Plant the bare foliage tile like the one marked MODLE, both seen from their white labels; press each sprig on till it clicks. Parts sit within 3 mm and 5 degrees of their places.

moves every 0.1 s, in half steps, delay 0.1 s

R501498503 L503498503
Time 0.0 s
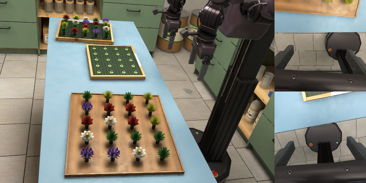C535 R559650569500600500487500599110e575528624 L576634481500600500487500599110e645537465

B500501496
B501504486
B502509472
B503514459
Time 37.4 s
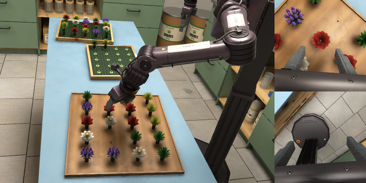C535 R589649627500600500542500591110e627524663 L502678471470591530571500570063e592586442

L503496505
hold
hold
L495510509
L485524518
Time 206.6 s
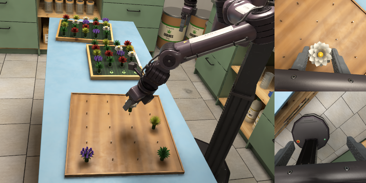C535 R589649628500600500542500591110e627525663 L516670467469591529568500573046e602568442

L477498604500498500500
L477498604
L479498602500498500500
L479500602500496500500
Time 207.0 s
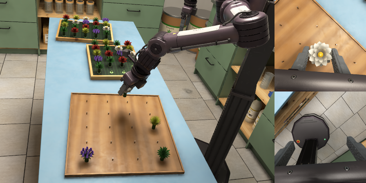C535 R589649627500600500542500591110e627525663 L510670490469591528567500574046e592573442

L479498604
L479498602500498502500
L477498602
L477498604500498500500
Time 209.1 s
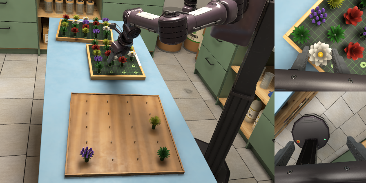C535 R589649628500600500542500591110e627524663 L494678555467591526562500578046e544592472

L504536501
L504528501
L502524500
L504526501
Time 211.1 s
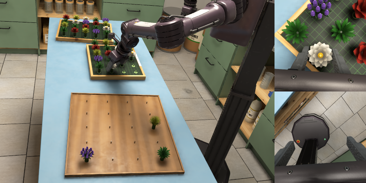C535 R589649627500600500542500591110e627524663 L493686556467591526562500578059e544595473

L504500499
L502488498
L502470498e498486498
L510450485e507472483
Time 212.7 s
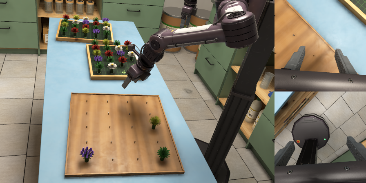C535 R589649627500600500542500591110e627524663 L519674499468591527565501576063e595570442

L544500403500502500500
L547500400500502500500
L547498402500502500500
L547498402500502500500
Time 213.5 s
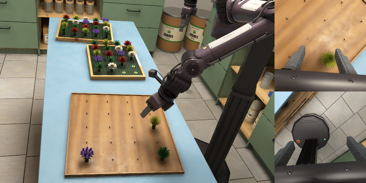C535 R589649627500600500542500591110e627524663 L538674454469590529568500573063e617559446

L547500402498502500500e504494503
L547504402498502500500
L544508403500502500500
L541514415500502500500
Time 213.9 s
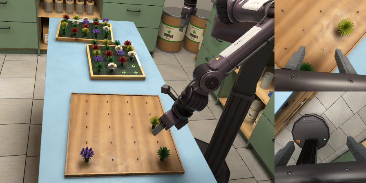C535 R589649628500600500542500591110e627524663 L549675432470591529569500572063e616559446

L533516428500502500500
L524512449500502500500
L517506468498502500500
L510502485
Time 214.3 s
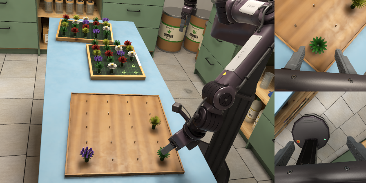C535 R589649627500600500542500591110e627524663 L555678418470590530571500571063e613562444

hold
hold
hold
L495510509
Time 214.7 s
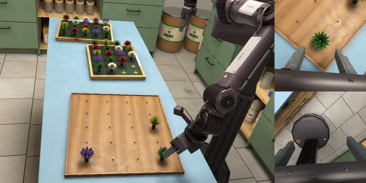C535 R589649628500600500542500591110e627524663 L555678416470591530571500570063e613562444

L485524518
L480538523
L480546523
L485536518
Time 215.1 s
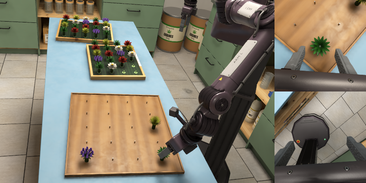C535 R589649627500600500542500591110e627524663 L552685420470591530571500570063e609567443

L495522509
L502510502
hold
hold
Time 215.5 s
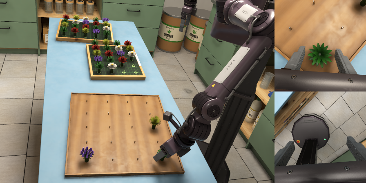C535 R589649627500600500542500591110e627524663 L550690422470591530571500571063e608570442

L502498502500500500470
hold
L502498500
hold
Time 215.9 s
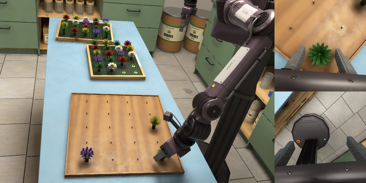C535 R589649627500600500542500591110e627524663 L550690422471591530571500571063e608570442

hold
hold
hold
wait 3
L502480502
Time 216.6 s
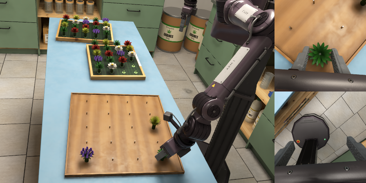C535 R589649627500600500542500591110e627524663 L550690422471591530571500571046e608570442

L502460502
L503434507
L497418518
L485428548
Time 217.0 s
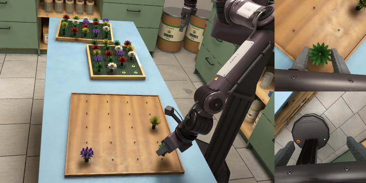C535 R589649627500600500542500591110e627524663 L550679423470591529571500571046e613560445

L472450579
L466474594502498502500
L463492600
L463498602500498500500
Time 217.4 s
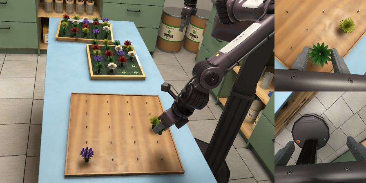C535 R589649628500600500542500591110e627524663 L543670440470591529570500571046e617556447

L467500604500498500500
L469500605e491518493
L468498605502498500500e485522490
L472498605e473522490
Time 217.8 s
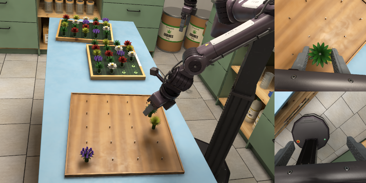C535 R589649627500600500542500591110e627524663 L535671463469591529569500572046e615560445

L474498605500498500500e463522491
L476498606e457524490
L476498608500498502500e449528490
L480498608e443532492
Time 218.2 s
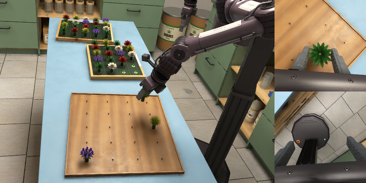C535 R589649628500600500542500591110e627524663 L528670487469591529568500573046e605565443

L484498607500498500500
L486498607500498500500
L488498609500498500500
L492498610500498500500
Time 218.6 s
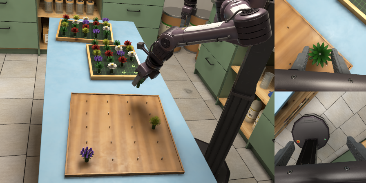C535 R589649627500600500542500591110e627525663 L524671511469591528567500575046e588573443

L494498608500498500500
L496498611500498502500
L496498611500498502500
L498498609500498500500
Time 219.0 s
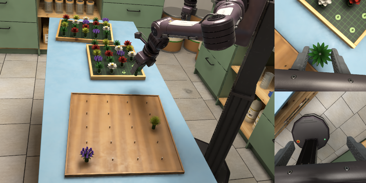C535 R589649627500600500542500591110e627524663 L522671536468591527565500576046e565583451

L500498607500498500500e399544580
L504498610500498500500e401534593
L504498608500498500500
L504498598500498500500
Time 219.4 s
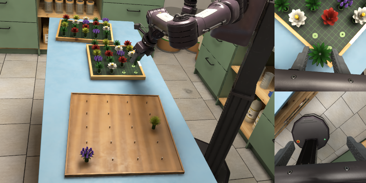C535 R589649628500600500542500591110e627524663 L522671560467591527564500577046e544592471

L504498581500498500500
L503498559500498502500
L505498537500498502500
L504498517
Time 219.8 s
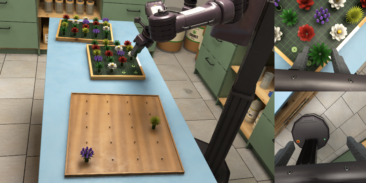C535 R589650628500600500542500591110e627524663 L522671576467591526563501578046e536596486

hold
hold
hold
hold
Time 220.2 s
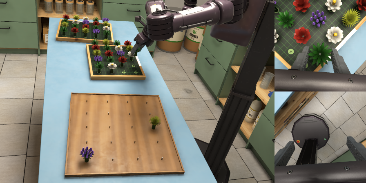C535 R589649628500600500542500591110e627524663 L522671577466591526563501578046e536596487

hold
L502500498
hold
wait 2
L500528502
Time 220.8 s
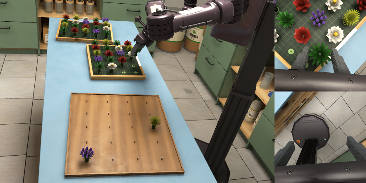C535 R589649628500600500542500591110e627524663 L522671577467591526563501578046e536596486

L497554504
L500554502
L502544500
L502536500e502510502
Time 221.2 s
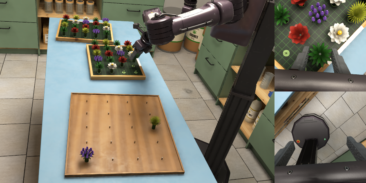C535 R589649628500600500542500591110e627524663 L521683578467591526562501578046e537601487

L502530500e499506504
L502526500
L502526500
L502532500
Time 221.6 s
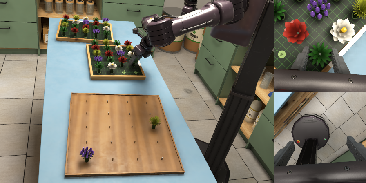C535 R589649627500600500542500591110e627524663 L521687578466590527562501578046e537602487

L502540498
L502542498
L504534499497500493500
L504508499
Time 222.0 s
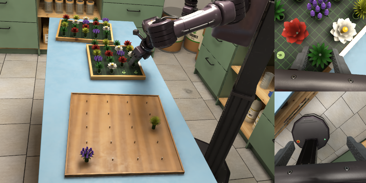C535 R589650628500600500542500591110e626525663 L521688578465590527562501578046e538603487

L504488499
L504484499
hold
hold
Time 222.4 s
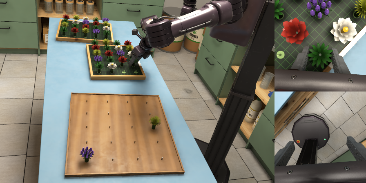C535 R589650628501600500542500591110e627524663 L521688578467591526563500578046e538602486

hold
hold
L504488501500500502513
hold
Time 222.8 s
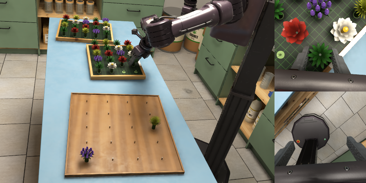C535 R589649628500600500542500591110e627524663 L521688578468591526562500578046e538602487

hold
hold
L505500497
hold
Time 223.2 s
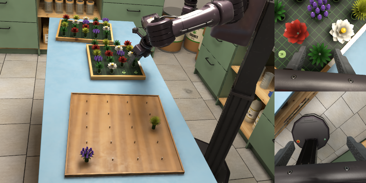C535 R589649628500600500542500591110e627524663 L522686578467591526562500578059e538602486

L502500500
L502486500
L503468496
L503450482
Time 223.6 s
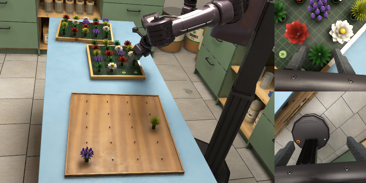C535 R589650628500600500542500591110e627524663 L521683578467591526563500578059e537601486

L501440464e507466469
L500458433e525464437
L500482403500502500504e554468409
L502496391e570466397
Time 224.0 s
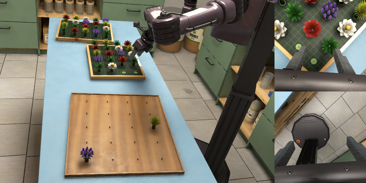C535 R589650628500600500542500591110e627524663 L521674564467591526563500578059e544593472

L504500389500502500500
L506500392500504500500
L510500392
L512498393500502500500
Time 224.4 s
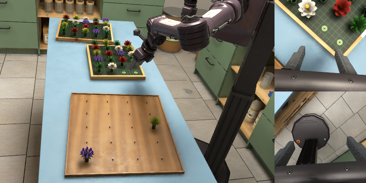C535 R589649627500600500542500591110e627524663 L522674539468591527565500576063e564584452

L516498393500502500500
L520500394500504500500
L524500394
L528500395500502500500e591456485
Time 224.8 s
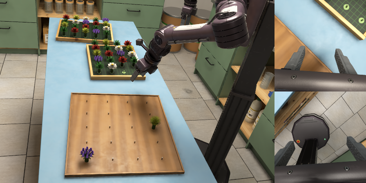C535 R589649627500600500542500591110e627525663 L526674515468591528566500575063e587572443

L532498395500502500500e590462493
L535498398500502500500
L539500399500504500500
L541500401
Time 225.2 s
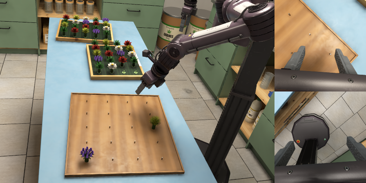C535 R589649627500600500542500591110e627524663 L533674491469590529568500573063e606563443

L545500401498502500500
L549504402498502500500
L548510406500502500500
L545514416500502500500e521492507
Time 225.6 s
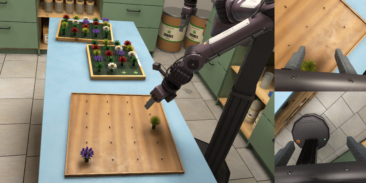C535 R589649628500600500542500591110e627525663 L543676469469591529569500572063e615556446

L536514431500502500500e514500502
L527510451500504500500
L518508470
L510504487
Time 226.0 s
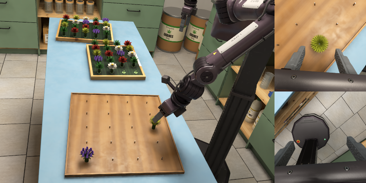C535 R589649627500600500542500591110e627524663 L549678457470591530571500570063e617555447

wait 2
L504498501
hold
L502498500
L497504506
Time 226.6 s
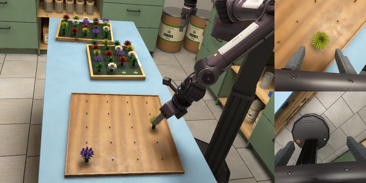C535 R589649627500600500542500591110e627524663 L549679457470591530571500571063e617555447

L490516515
L483530520
L480542523
L483542520
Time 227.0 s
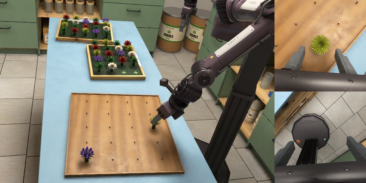C535 R589649628500600500542500591110e627524663 L546684460470591530571500571063e611560444

L492530511
L499516504
hold
L504500503
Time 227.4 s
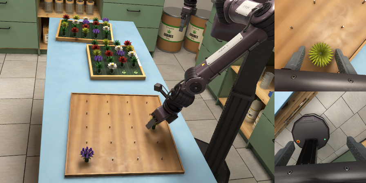C535 R589649627500600500542500591110e627524663 L544690462470591530571500571063e608563443

L504498503500500500470
L502498500
hold
hold
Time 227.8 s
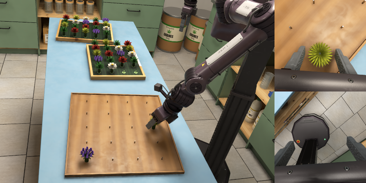C535 R589649628500600500542500591110e627524663 L544690462470591530571500571063e608563443

hold
hold
hold
hold
hold
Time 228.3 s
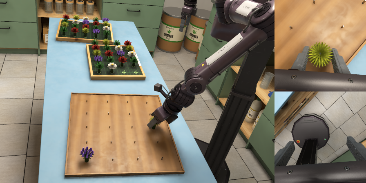C535 R589649628500600500542500591110e627524663 L544690462470591530571500571046e608563443

L502484502
L502466502
L501440504
L500422512
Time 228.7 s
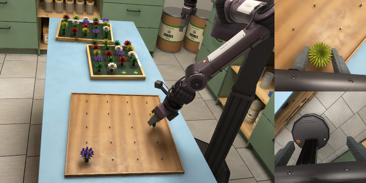C535 R589649627500600500542500591110e627524663 L544683462470591530571500571046e612559445

L491426537e532472515
L478444566500498500500e517490507
L469468586e495508495
L468488594500498500500
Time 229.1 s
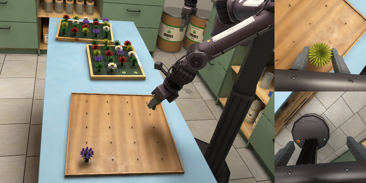C535 R589649628500600500542500591110e627525663 L540670475470591529570500571046e616556446

L466498596500496500500
L467500598
L469498599502498502500
L469498599502496502500
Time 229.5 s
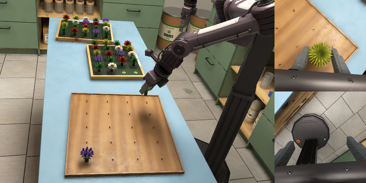C535 R589649627500600500542500591110e627524663 L531670497469591529568500573046e604563443

L468498596
L467498598500498500500
L467500598500496500500
L467500598
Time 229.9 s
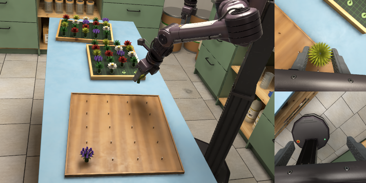C535 R589649628500600500542500591110e627524663 L524671519468591528566500575046e584573444

L470498597498498500500
L470498597498496502500
L470498597500496502500
L470498595
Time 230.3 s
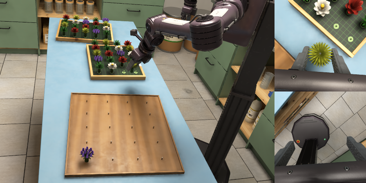C535 R589649628500600500542500591110e627524663 L516671541467591527564500576046e562585454

L474498583500498500500e422530565
L480498568500496500500e439522560
L485496548
L493498531500498500500
